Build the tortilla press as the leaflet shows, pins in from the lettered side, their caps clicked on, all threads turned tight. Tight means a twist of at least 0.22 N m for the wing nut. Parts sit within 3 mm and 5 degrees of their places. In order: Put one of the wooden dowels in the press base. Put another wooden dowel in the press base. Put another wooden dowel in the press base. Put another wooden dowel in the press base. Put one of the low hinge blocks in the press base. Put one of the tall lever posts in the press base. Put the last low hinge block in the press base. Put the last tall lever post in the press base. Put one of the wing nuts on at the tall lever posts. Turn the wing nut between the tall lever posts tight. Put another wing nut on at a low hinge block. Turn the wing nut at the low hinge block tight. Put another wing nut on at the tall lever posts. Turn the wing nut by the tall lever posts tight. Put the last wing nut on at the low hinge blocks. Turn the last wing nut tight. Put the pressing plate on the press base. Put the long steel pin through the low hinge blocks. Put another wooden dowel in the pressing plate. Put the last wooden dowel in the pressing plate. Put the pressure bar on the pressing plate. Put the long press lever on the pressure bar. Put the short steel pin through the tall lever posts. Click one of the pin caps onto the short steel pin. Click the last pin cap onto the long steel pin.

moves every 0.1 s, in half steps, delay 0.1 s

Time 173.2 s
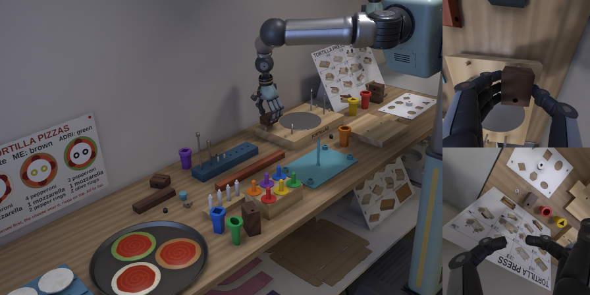C528 R667653803500600499485499401028t500476629i523602629m500522631r477603629e738566785 L538708711504600498433504574044t500532644i523470647m500470647r477470647e539601646

hold
hold
L501508498
L502516497
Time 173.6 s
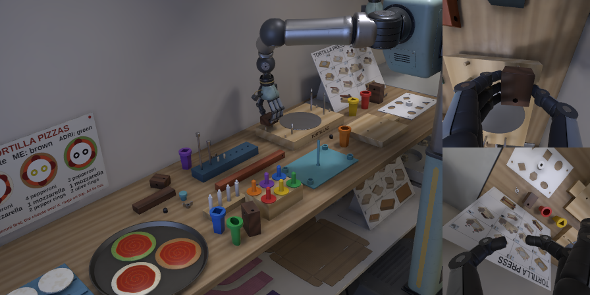C528 R667653803500600499485499401028t500476629i523602629m500522631r477603629e738566785 L538709711504600498433504574044t500532644i523470647m500470647r477470647e539602646

L502516497
L501512498
L501510498
L502508497
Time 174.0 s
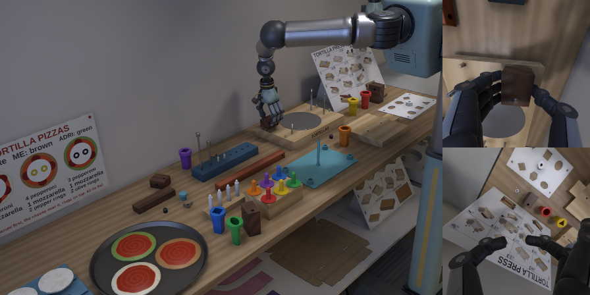C528 R667653804500600499485499401028t500476629i523602629m500522631r477603629e738566785 L538712711504600498433504574044t500532644i523470647m500470647r477470647e540604647

hold
hold
L501498498
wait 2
L501502498
L501506498
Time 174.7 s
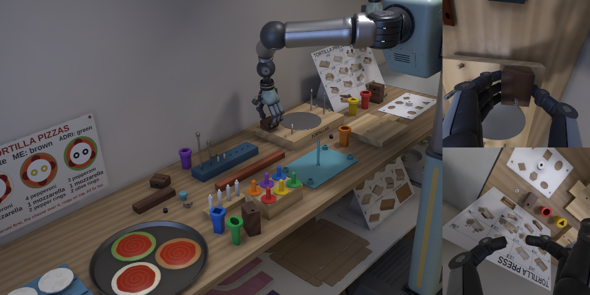C528 R667653803500600499485499401028t500476629i523602629m500522631r477603629e738566785 L538713711504600498433504574044t500532644i523470647m500470647r477470647e540604647

L501508498
L501506498
hold
L502500497
